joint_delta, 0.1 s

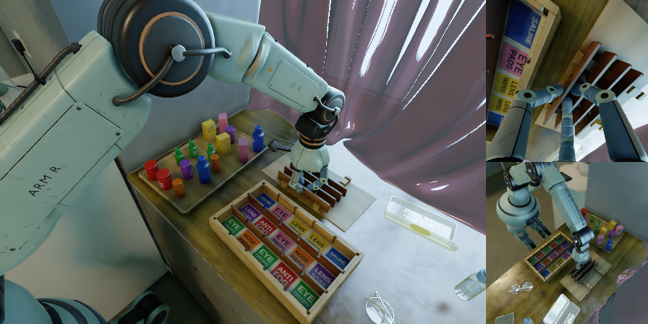R joints 15 41 76 3 52 -8, 560 -153 44, 0 0 -100, 99 -15 0, 15, tips 0 -16 147, 13 8 146, -13 8 147. Torso joints 149. Base. Camera 102 -340 573, 55 48 -68, 64 -77 -3

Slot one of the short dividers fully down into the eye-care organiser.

R500502500500497500490t500505500i496498500m504497500 B500500500
